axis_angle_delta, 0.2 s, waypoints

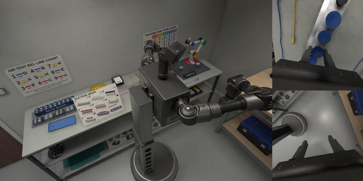R 514 -182 257, 0 0 -100, 94 -33 0, 70. L 461 577 102, 0 0 -100, -8 100 0, 38. Base. Camera -364 -653 1248, 24 68 -69, 92 -39 -7

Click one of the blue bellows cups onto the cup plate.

right position: 0.0 0.0 0.0
left position: 0.1 -0.1 -0.3; gripper: 2.8
base: 0.0 0.0 0.0
